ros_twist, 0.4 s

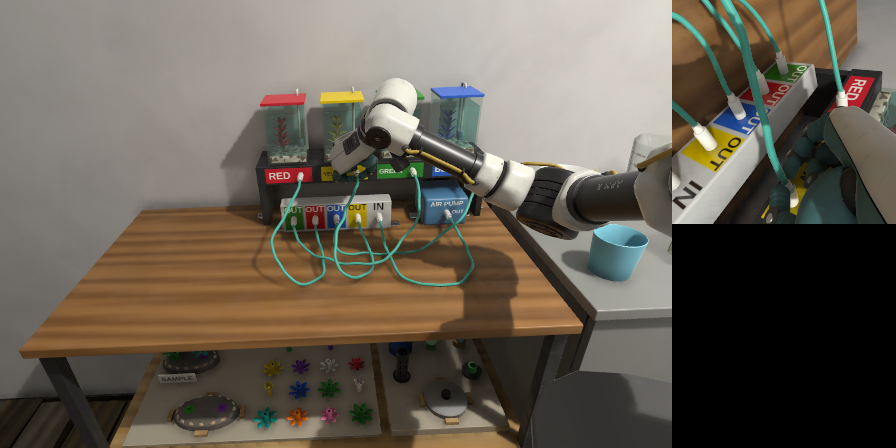R 514 -584 120, 5 -66 -75, 90 35 -26, 0, tips 19 35 107, 19 54 105, 6 45 63, -10 43 56, -22 42 51. Base. Camera 262 220 466, 31 -82 -48, -94 -33 -4

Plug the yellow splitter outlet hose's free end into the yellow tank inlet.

twist: {linear: {x: 0.000, y: 0.028, z: -0.008}, angular: {x: 0.00, y: 0.00, z: 0.00}}
gripper: {position: 0.000}
thumb: {thumb_x: -0.002, thumb_y: -0.032, thumb_z: 0.013}
index: {index_x: -0.005, index_y: 0.038, index_z: 0.010}
middle: {middle_x: 0.000, middle_y: 0.002, middle_z: 0.014}
ring: {ring_x: 0.000, ring_y: -0.006, ring_z: 0.016}
little: {little_x: 0.001, little_y: -0.005, little_z: 0.012}
cmd_vel: {linear: {x: 0.000, y: -0.001}, angular: {z: -0.004}}
